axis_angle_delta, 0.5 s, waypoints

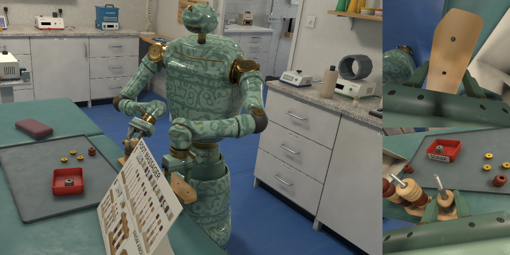R 468 -97 797, 82 -6 -58, -6 -100 2, 31. L 590 261 790, 0 0 -100, 93 -36 0, 68. Base. Camera 1511 901 1463, -78 -51 -37, -57 82 8

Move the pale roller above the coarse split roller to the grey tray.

right position: 0.6 -0.8 10.5; rotation: 0.00 -0.18 -0.98 1.7; gripper: 2.7
left position: 0.0 0.0 0.0; gripper: 6.3
base: 0.0 0.0 0.0
